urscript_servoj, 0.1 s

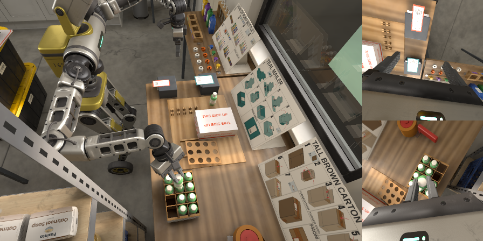R joints 61 93 -61 101 -114 73 58, 419 -570 227, 36 -36 -86, -71 -71 0, 21. L joints 104 28 -90 92 -77 96 -116, 455 97 294, 0 0 -100, 0 100 0, 110. Torso joints 446. Base. Camera 388 -794 948, 7 54 -84, 100 -7 4
servoj([1.0640, 1.6193, -1.0590, 1.7671, -1.9858, 1.2704, 1.0078]) # right
rq_move(207) # right
servoj([1.8188, 0.4932, -1.5701, 1.6007, -1.3479, 1.6808, -2.0201]) # left
rq_move(0) # left
set_torso([0.446])
set_base([0.000, 0.000, 0.0000])

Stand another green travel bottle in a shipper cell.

servoj([1.0171, 1.6762, -1.0996, 1.7064, -1.9794, 1.1921, 1.0489]) # right
rq_move(221) # right
set_base([0.000, 0.000, -0.0002])
